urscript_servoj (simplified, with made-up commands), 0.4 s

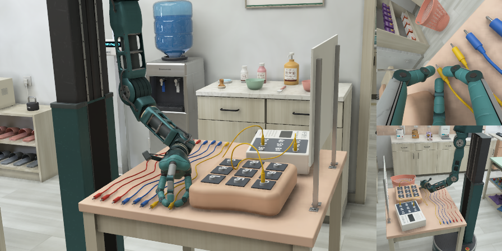R joints 20 -3 64 -109 -60 -56, 352 -295 18, 20 -74 -64, -16 62 -77, 16, tips 0 -18 152, 14 8 151, -14 8 151. Torso joints 795. Base. Camera 912 -1449 552, -39 89 -24, 92 39 -4
servoj([0.3544, -0.0521, 1.1220, -1.9029, -1.0469, -0.9702])
rq_move(227)
set_thumb([0.000, -0.018, 0.152])
set_index([0.014, 0.008, 0.151])
set_middle([-0.014, 0.008, 0.151])
set_torso([0.795])
set_base([0.000, 0.000, 0.0000])

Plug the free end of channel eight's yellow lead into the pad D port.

servoj([0.3527, -0.0359, 1.0772, -1.9068, -1.0626, -0.9513])
rq_move(254)
set_thumb([0.000, -0.009, 0.148])
set_index([0.005, 0.002, 0.146])
set_middle([-0.005, 0.003, 0.146])
set_base([0.000, 0.000, 0.0001])
